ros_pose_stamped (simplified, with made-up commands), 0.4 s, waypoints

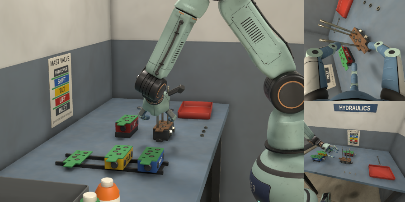R 286 -289 122, -26 -81 -53, 19 49 -85, 75, tips 0 -46 146, 39 23 147, -40 23 147. Base. Camera 583 1232 505, -17 -96 -22, -98 17 0
pose: {position: {x: 0.2862, y: -0.2886, z: 0.1217}, orientation: {x: -0.150, y: -0.861, z: 0.481, w: 0.068}}
gripper: {position: 0.0754}
thumb: {thumb_x: 0.0000, thumb_y: -0.0457, thumb_z: 0.1464}
index: {index_x: 0.0394, index_y: 0.0228, index_z: 0.1466}
middle: {middle_x: -0.0397, middle_y: 0.0228, middle_z: 0.1466}
base: {forward: 0.0000, left: 0.0000, turn_left: 0.000}

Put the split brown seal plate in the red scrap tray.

pose: {position: {x: 0.2595, y: -0.3545, z: 0.0808}, orientation: {x: -0.128, y: -0.857, z: 0.493, w: 0.075}}
gripper: {position: 0.0755}
thumb: {thumb_x: 0.0000, thumb_y: -0.0456, thumb_z: 0.1463}
index: {index_x: 0.0398, index_y: 0.0229, index_z: 0.1466}
middle: {middle_x: -0.0401, middle_y: 0.0230, middle_z: 0.1467}
base: {forward: -0.0001, left: 0.0001, turn_left: 0.000}
